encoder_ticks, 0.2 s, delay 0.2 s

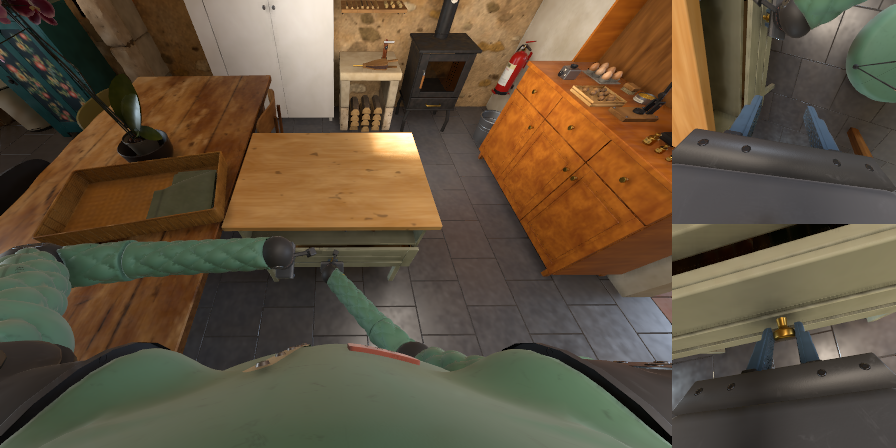R joints 7 0 -36 59 -37 -36 62, 672 19 466, 66 -3 -75, -1 -100 3, 29. L joints 44 52 -90 132 29 -81 -5, 473 159 851, 26 -1 -96, -96 1 -26, 58. Torso joints 853. Base. Head 0 55. Camera 131 4 1601, 57 0 -82, 0 -100 0
2129,2045,1639,2718,1623,1635,2754,29,2550,2634,1029,3545,2380,1125,1986,58,853,0,0,2048,2049,2673

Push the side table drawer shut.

2142,2040,1642,2700,1625,1642,2754,0,2550,2635,1029,3545,2380,1125,1986,58,853,0,0,2048,2049,2673
